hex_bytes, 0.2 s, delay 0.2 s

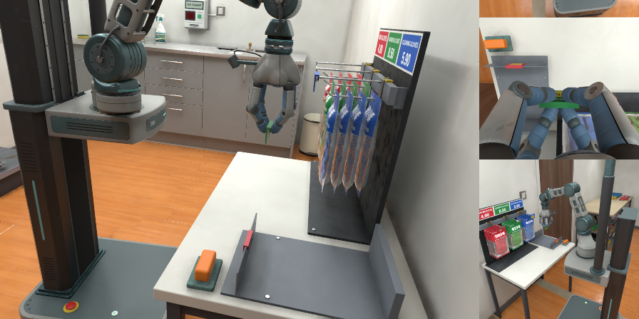R 88 223 759, 1 100 -1, 84 0 55, 16, tips 0 -19 156, 18 0 157, 0 15 156, -14 0 156. Base. Camera 489, 3 38 92, 100 -7 0

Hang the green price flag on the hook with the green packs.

96898F6C6800800800FEF800800800800800800800800800800800800800800800
